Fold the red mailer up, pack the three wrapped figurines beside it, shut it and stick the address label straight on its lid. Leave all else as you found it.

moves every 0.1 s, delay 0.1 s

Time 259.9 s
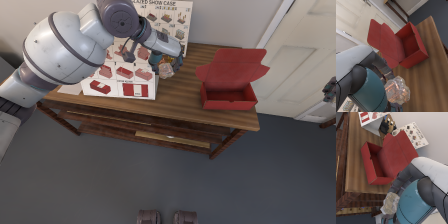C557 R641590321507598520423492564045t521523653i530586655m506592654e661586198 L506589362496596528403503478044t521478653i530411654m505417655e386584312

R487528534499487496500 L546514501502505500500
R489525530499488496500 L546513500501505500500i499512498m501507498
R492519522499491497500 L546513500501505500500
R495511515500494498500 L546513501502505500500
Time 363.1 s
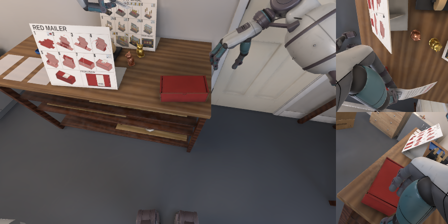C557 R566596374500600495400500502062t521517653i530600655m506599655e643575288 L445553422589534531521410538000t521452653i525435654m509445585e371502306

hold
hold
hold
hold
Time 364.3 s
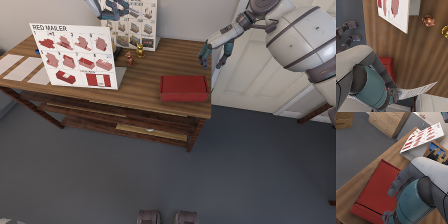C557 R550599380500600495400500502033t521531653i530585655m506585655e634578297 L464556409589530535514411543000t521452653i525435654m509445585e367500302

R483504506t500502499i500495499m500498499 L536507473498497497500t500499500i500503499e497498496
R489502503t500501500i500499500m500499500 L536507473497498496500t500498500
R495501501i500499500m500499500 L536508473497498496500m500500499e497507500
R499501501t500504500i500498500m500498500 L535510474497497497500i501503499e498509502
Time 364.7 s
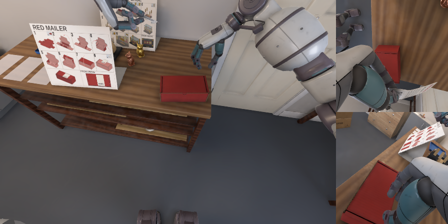C557 R545601381500600495400500502031t521532653i530582655m506584655e630579300 L479559397589527538507412546000t521452653i525435654m509445585e366500301

Rt500501500i500501500m499500500 L532514475497497497500e500507503
L530518476498497497500i500502499e502505504
Rm500501500 L528525477498497496500i500503499e503505505
L526529478497497496500i500502499m500500501
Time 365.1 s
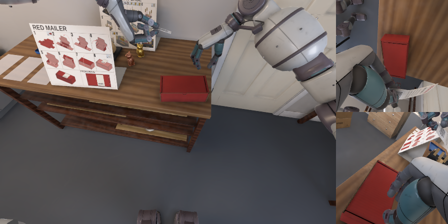C557 R545601382500600495400500502030t521533653i530583655m505583655e630579300 L493567387588524542501413550000t521452653i525435654m509445584e367502302

L524532479497497496500i501503499
L523533479497497496500t501497499i501504499
L523533479497497497500m500500499
L523532480497497497500t501496499i501505499m500500498
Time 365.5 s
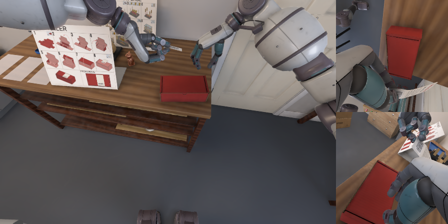C557 R545601381500600495400500502030t521533653i530583655m506584654e630579300 L503581378587522545493416553000t521452653i526435654m509445585e370506306

L522531481497497497500i500504499m500500497e511505512
L519530483498497497500
L516530485498497497500t500495498i500505498
L514529488498497497500t501495499i501504499
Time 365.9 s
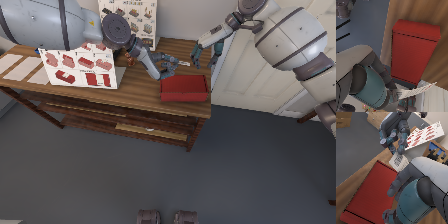C557 R545600381500600495400500502030t521533653i530583655m506584654e630579300 L512594371585519548487418556000t521452653i525436654m509445582e374510311

L511525491498498498500i501505498
L509521493498498498500t501496499i501503499
L506514495t501497499i500502499m500500502
L503510496
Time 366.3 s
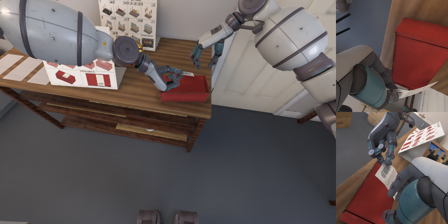C557 R545600381500600495400500502030t521533653i530583655m506584654e630579299 L516603367584518550483420557000t521452653i525435654m509445582e378514315

L502504499m500500503
hold
L500500500
hold
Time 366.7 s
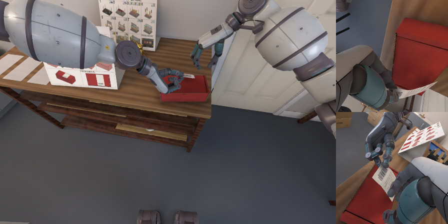C557 R545600381500600495400500502030t521533653i530583655m506584654e630579300 L517604367584518550483420557000t521452653i525435654m509445585e378515316

hold
hold
L499500500
hold
hold
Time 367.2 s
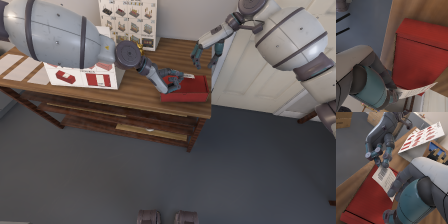C557 R545600381500600495400500502030t521533653i530583655m506584654e630579300 L516604367584518550483420557000t521452653i525435654m509445585e378515315

hold
R493502500 L500503501500498498500
R484505501500499500500 L500506501500497496500
R474509503 L500510501500497495500
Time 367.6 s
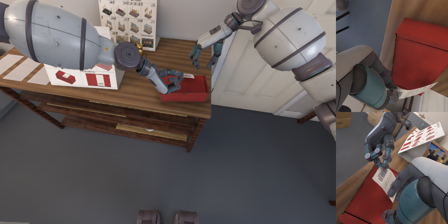C556 R542601382500600495400500501030t521533653i530583655m506584654e628580301 L516606368584516552479420557000t521452653i525435654m509445585e377517316

R468511504e483504511 L500512502500497495500
R472513502 L500512502500498496500
R480513501 L500510499500499498500
R486515500 L500509496
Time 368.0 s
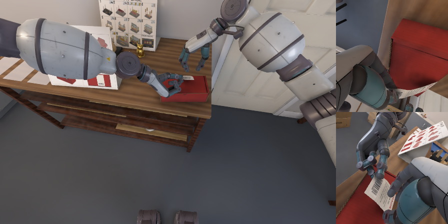C557 R531607383500600495400500501030t521533653i530583655m506584654e622583304 L517611368583511555473422556000t521452653i525435654m509445585e375526315

R489513499 L501507496
R492510499 L500508496
R494507500 L500508496
L500507497
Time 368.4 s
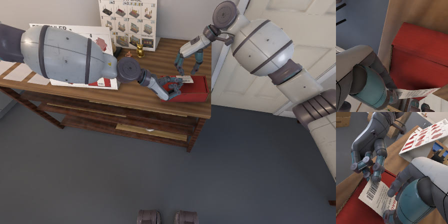C557 R527612383500600495400500501030t521533653i530583655m506584654e620585305 L516614366583511555473422556000t521452653i525435654m509445585e375528315

R499501500 L500505498
hold
hold
hold
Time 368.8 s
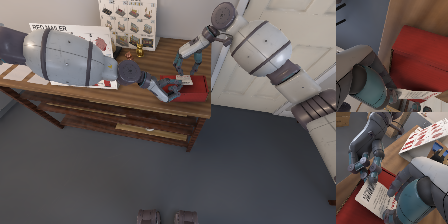C557 R526612383500600495400500501030t521533653i530583655m506584654e620585305 L516615366583511555473422556000t521452653i525435654m509445585e375529316

hold
R498503500
R495506500 L500500499
R492510500
R491512500 L500500499
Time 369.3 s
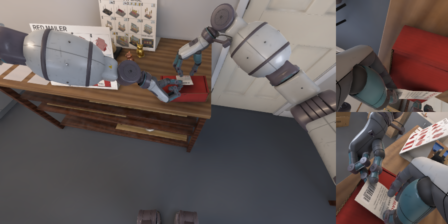C557 R525614383500600495400500501030t521533653i530583655m506584654e618587305 L516615366583511555473422556000t521452653i525435654m509445585e375528316

R494513499
R497512499
R499509500
R500506500
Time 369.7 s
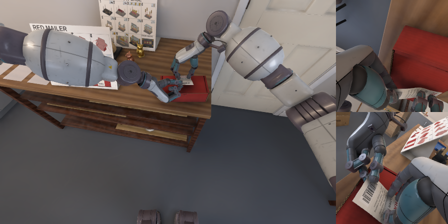C557 R523619383500600495400500501030t521533653i530583655m506584654e617589305 L516615365583511555473422556000t521452653i525435654m509445585e375528316

R500503500
hold
hold
R501502500
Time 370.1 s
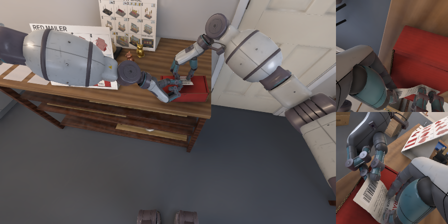C557 R522620383500600495400500501030t521533653i530583655m506583654e617589305 L516615366583511555473422556000t521452653i525435654m509445585e375528316

R501504500
R500504500
R500505500
hold
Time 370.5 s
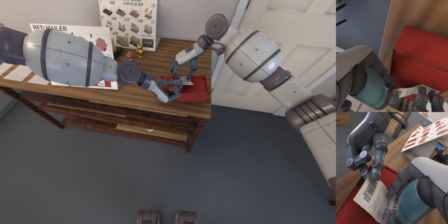C556 R522620383499600495400499501030t521533653i530583654m506583654e617590304 L517615366583511555473422556000t521452653i525435654m509445585e375528316

R501505500m500501501
R501506500
hold
Rm499501502
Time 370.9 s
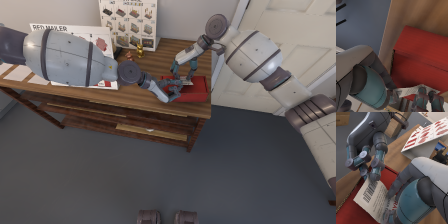C556 R522620383499600496400499501030t521533653i530583654m506583654e617590304 L517615366583511555473422556000t521452653i525435654m509445585e375528316

hold
Ri501501501
Rt500500501m500502502 Lt500499500i500501500
Lt499500500i500501500
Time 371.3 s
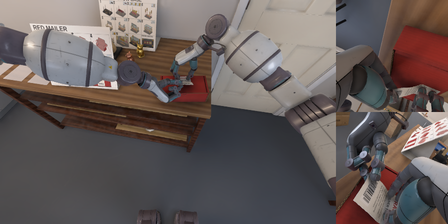C556 R522620383499600496400499501029t521533653i530582655m506582654e617590304 L517615366583511555473422556000t521452653i525435654m509445585e375528316

Lt500501500i500499500
Rt500500499i500502500m499503501
Lt501501500i500498500
Lt500502500
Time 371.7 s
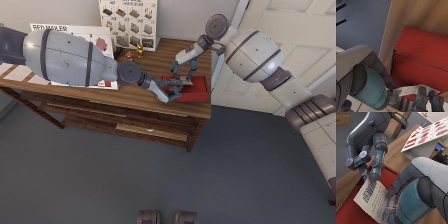C556 R522620383499600496400499501029t522533653i530583655m506582654e617590304 L517615366583511555473422556000t521454653i525434655m509445585e375528316

Rm500503502 Lt500505500i499494500
Rm500504502 Lt500506500i498489500m500500504
Li498488500m500501506
Li499491500m500502505
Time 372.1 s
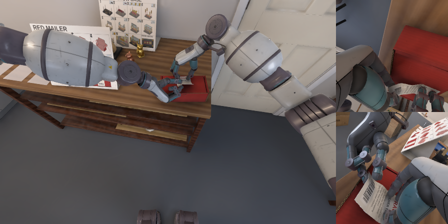C556 R522620383499600496400499501030t522533653i530583655m506583654e617590304 L517615366583511555473422556003t521459653i524426655m509445587e375528316

Li499494500m500500504
Li499497500
Li499499500
Rt500500501m500504503 Li500501500
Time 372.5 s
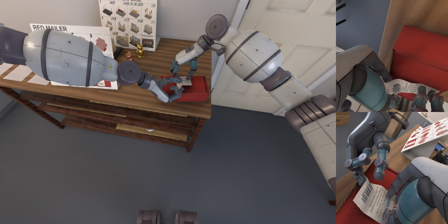C556 R522620383499600496400499501030t522533653i530584655m506583654e617590304 L517615366583511555473422556007t521460653i523419655m509446592e375528316

L500500499i500502500m500500501
Ri500499500m500505503 L499500499i500504500
L498501498
L497500496
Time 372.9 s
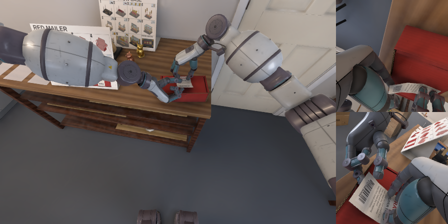C556 R522620383499600496400499501029t522533654i530584655m506582654e617590304 L516615365583511555473422556006t521460653i523422655m509446593e375528316

L497499494i500501500
Rt499499500 L497500493i500501500
L496500493
Rm499506503 L495499492
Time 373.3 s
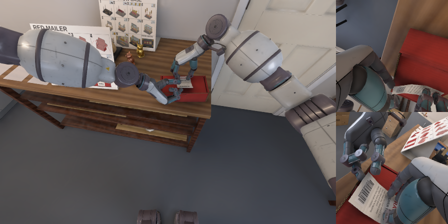C556 R522620383499600496400499501029t522533654i530583655m506583654e617590304 L515615362583511555473422556006t521460653i524423655m509446593e374526314

L493499491
L492499490
L489499488
Rt500499499m500506502 L486498487
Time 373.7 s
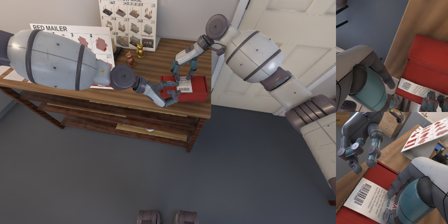C556 R522620383499600496400499501029t521533653i530583655m505583655e617590304 L512614358583511555473422556005t521460653i524424655m509446593e370524311

L480494487
L473488485
Rm500506503 L465483487
Rt500500501 L460477490
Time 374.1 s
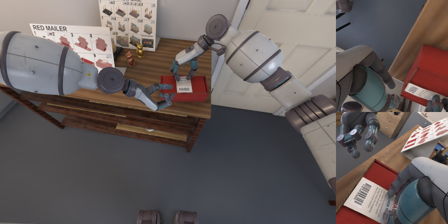C556 R522620383499600496400499501031t521532653i530583655m506583654e617590304 L501610351583511555473422556005t521460653i524424655m509446593e358522299

Rm500506503 L458474495
L460473500
Rt500501500 L467477504e473513458
L477483504
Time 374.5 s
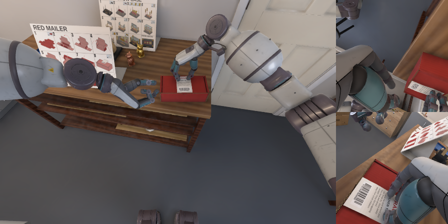C556 R523620383499600496400499501030t521532653i530583655m506583654e618590304 L484599349583511555473422556005t521460653i524424655m509446593e344525279

Rt501501500 L486491504
Rm500507503
L500500502
hold
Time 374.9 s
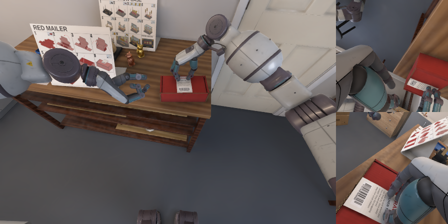C556 R523620383499600496400499501030t521533653i530583655m506583654e617590304 L479595350583511555474422556005t521460653i524424655m509446593e342526275

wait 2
Rm499507503
L500501501
Rt500499500
L500501502
hold
L500501501
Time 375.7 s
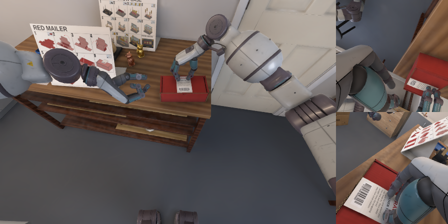C556 R523620383499600496400499501030t521533653i530583655m506583654e617590304 L479596350583511555473422556005t521460653i524424655m509446593e342526275

hold
R500506498m500507503
R500506496500500499500
R500505492501500500500
R500505489502500500500
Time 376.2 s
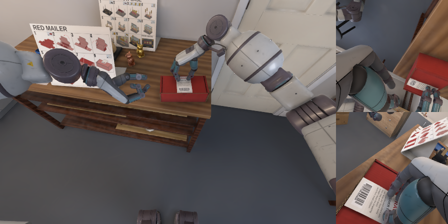C557 R523620381499600498400499501031t521532653i530583655m505585655e619590302 L479596350583511555473422556005t521460653i524424655m509446593e342526274

R500505490
R500506493500500500500m501504502
R500506496t501500500
Rm501502501
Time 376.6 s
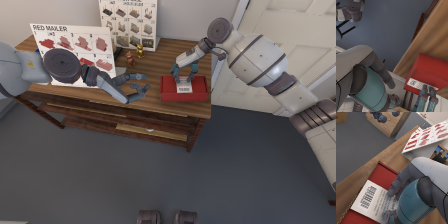C556 R523620379498600500400498502032t520532653i530583655m506587656e621591300 L479596350583511555473422556005t521460653i524424655m509446593e342526275

Rm501501500
Rt502501500m501500500
R500505498t503501500m500499500
R500505496500500500500
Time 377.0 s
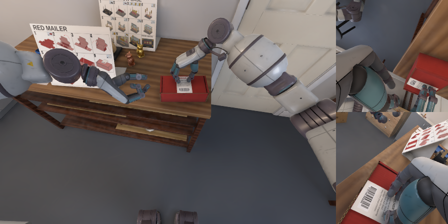C556 R523620379498600500400498501032t520533653i530583655m506587656e621591300 L479596350583511555473422556005t521460653i524424655m509446593e342526274

R500505493502500500500m500498500
R500505489503500500500m500498500
R500505486504500500500t503500501
R500505485504500500500m500499500
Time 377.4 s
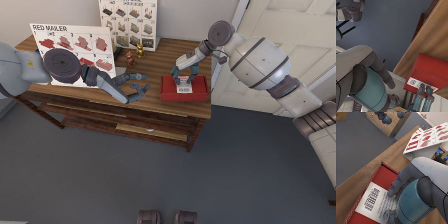C556 R522620375499600505400499501029t520534653i530583655m506584655e624592297 L479596350583511555473422556005t521460653i524424655m509446593e342526274

R500505486503500500500t504499501m500499499
R500506486502500501500t504498500
R500506486501500501500
R500506486501500501500t504498500
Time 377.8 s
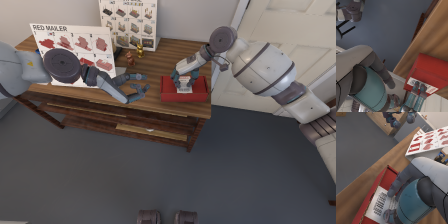C556 R522621369499600510400498501029t521534653i530583655m506583654e628593293 L479596350583511555473422556005t521460653i524424655m509446593e342526274

R500506486i500501500
R501506488500500500500t503498501
R500506491
hold
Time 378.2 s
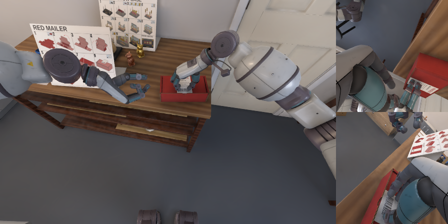C556 R522621365499599511400498501029t521533653i530583654m506583654e630594290 L479596350583511555473422556005t521460653i524424655m509446593e342526275

Ri500501500
hold
Rt504498501
hold
R500505499500500500500
R501505500500500499500
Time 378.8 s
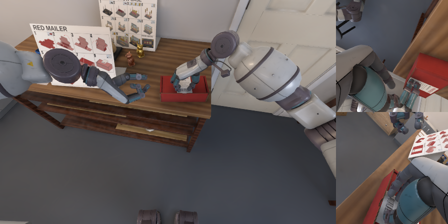C556 R522621365499599511400499501030t521533653i530583654m506583654e630594290 L479596350583511555473422556005t521460653i524424655m509446593e342526275

R501505500499500497500t505498500
R501505502499500496500
R501505506t500500499
R502505510499501498500t497501500
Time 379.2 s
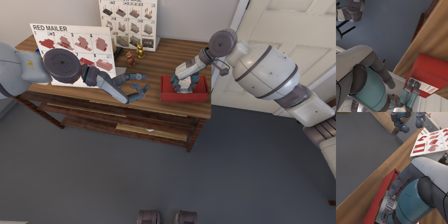C556 R522621365503599510400503501032t525531653i530584654m506583654e629593293 L479596350583511555473422556005t521460653i524424655m509446593e342526275

R503505514499501498500t496501500i500500501
R503504516499500498500t497501500i500500501
R502504517498500499500
R502504516
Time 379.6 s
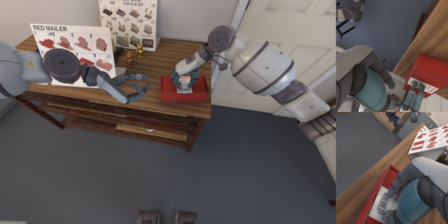C556 R523620371503600507400503501030t521532653i530582654m506583654e626592296 L479596350583511555473422556005t521460653i524424655m509446593e342526275

R503504516499500499500
R503504516499500499500i500502501
R502504516499501499500i499503501
R502504515499501499500
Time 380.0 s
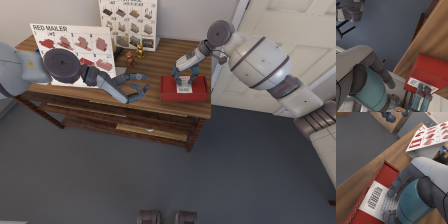C556 R524620377503600505400503501030t521532653i530582655m506583654e623591299 L479596350583511555473422556005t521460653i524424655m509446593e342526275

R502504513499500499500
R501505510i499503500
hold
Ri500504500
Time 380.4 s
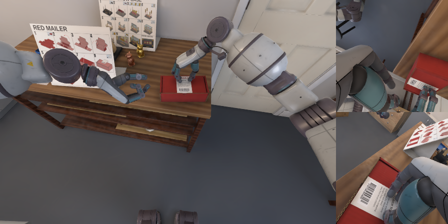C556 R524620380503600503400503501030t521532653i530582654m506583654e621591301 L479596350583511555473422556005t521460653i524424655m509446593e342526275

Ri500504501
R501504502
Rt500498500i500506501m500503500 Lt500502500i500498500
R501500502t500494500i499510501m500506500 Lt500505500i499495500
R500495501t500491500i499515501m500509500 Lt500508500i499492500
R500487501t500489500i499518500m500510500 Lt500510500i498490500
R501478500t500490500i500509499m500510500 Lt500510500i499490500
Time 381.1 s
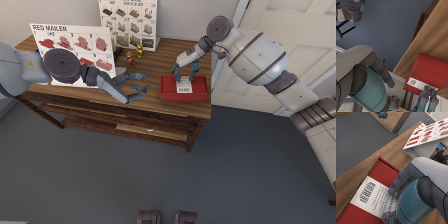C557 R524619380504600504400504501046t521526653i529594655m506590654e621589302 L479596350583511555473422556014t521466653i523418655m509446593e342526274

R506474496i501502499
R512474492i501497500m500503500
R522476487
R530478482
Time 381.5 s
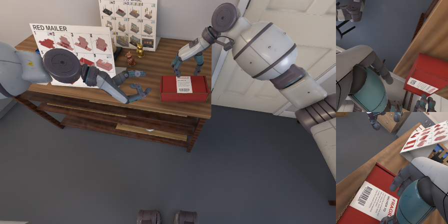C557 R528608378504600504400504501060t521518653i530599654m506598654e626585301 L479596350583511555473422556026t521474653i522409655m509446593e342526274

R536479479
R538479476
R540479476e532485475
R539479476e531484474
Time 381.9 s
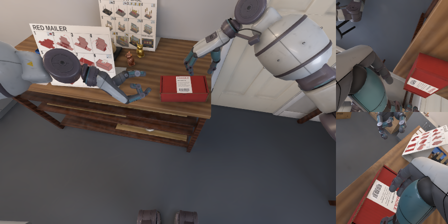C557 R544598369504600505400504501060t521518653i530598655m506598654e639580290 L479596350583511555473422556026t521474653i522409655m509446593e342526274

R537481478e528485475
R533483480
R525488485
R516492490
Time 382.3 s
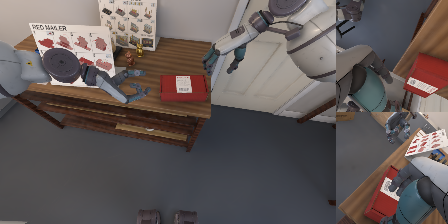C557 R559590359504600505400504501060t521518653i530598655m506598654e649574280 L479595350583511555473422556026t521474653i522409655m509446593e341526274

R508497496
hold
hold
hold
